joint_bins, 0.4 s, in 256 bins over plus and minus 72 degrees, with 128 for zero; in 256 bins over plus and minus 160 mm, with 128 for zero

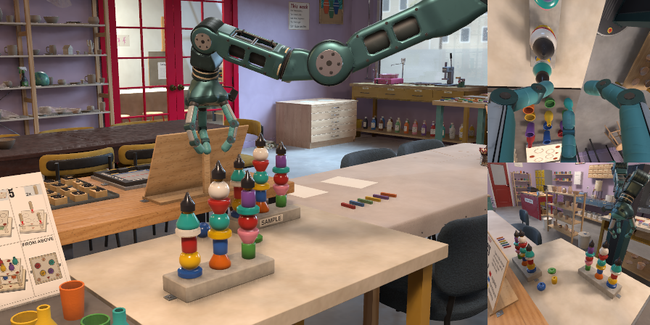R joints -51 58 53 -23 -95 -127, 454 434 344, -23 2 -97, -97 13 23, 47, tips 0 -32 153, 28 16 153, -28 16 153. Torso joints 823. Base. Camera -710 929 549, 88 -44 -19, -45 -90 -1

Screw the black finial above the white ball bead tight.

138 128 121 142 144 96 83 128 128 128 128 128 128 128 128 128 128 128 128 128
